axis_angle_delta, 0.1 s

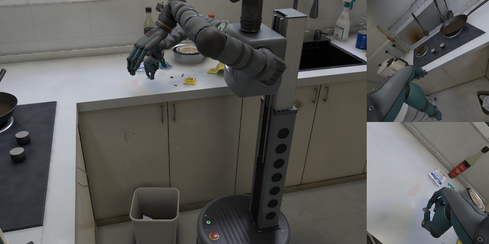R 352 -446 827, 0 -3 -100, 15 -99 3, 2, tips 18 33 106, 19 57 108, 6 44 66, -10 41 59, -22 40 53. L 424 24 1077, 0 0 -100, -98 -20 0, 96, tips 15 12 123, 21 -106 124, 4 -106 125, -13 -107 122, -28 -104 102. Camera 581 1181 1543, -20 -84 -51, -97 24 0

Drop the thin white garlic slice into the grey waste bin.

right position: 0.2 1.0 1.6; rotation: 0.08 0.99 0.08 0.1; gripper: 0.0; thumb: 0.0 0.1 -0.1; index: 0.1 -0.4 -0.1; middle: 0.0 0.0 0.0; ring: 0.0 0.0 0.0; little: 0.1 0.0 0.0
left position: 0.0 0.0 0.0
